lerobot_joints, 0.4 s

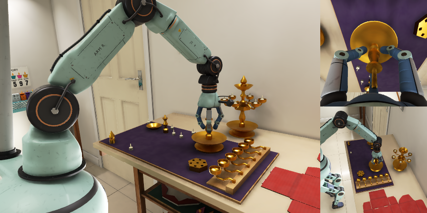R joints 22 32 90 5 49 -169, 486 -207 99, 0 0 -100, -81 59 0, 37, tips 0 -26 147, 23 13 146, -23 13 146. Torso joints 245. Base. Camera -299 -571 418, 76 60 -25, 60 -79 -6
{"j1.pos": 22.4, "j2.pos": 32.0, "j3.pos": 90.2, "j4.pos": 4.5, "j5.pos": 49.5, "j6.pos": -168.8, "grip.pos": 26, "thumb_x.pos": 0.0, "thumb_y.pos": -26.2, "thumb_z.pos": 146.6, "index_x.pos": 23.1, "index_y.pos": 13.1, "index_z.pos": 146.4, "middle_x.pos": -23.1, "middle_y.pos": 12.7, "middle_z.pos": 146.2, "t1.pos": 244.9, "forward.pos": 0.0, "left.pos": 0.0, "turn_left.pos": 0.0}

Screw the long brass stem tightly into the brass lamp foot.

{"j1.pos": 22.4, "j2.pos": 32.0, "j3.pos": 90.2, "j4.pos": 4.6, "j5.pos": 49.4, "j6.pos": -167.0, "grip.pos": 19, "thumb_x.pos": 0.0, "thumb_y.pos": -21.2, "thumb_z.pos": 146.6, "index_x.pos": 19.1, "index_y.pos": 11.1, "index_z.pos": 146.4, "middle_x.pos": -19.1, "middle_y.pos": 10.7, "middle_z.pos": 146.2, "t1.pos": 244.9, "forward.pos": -0.2, "left.pos": -0.1, "turn_left.pos": 0.0}
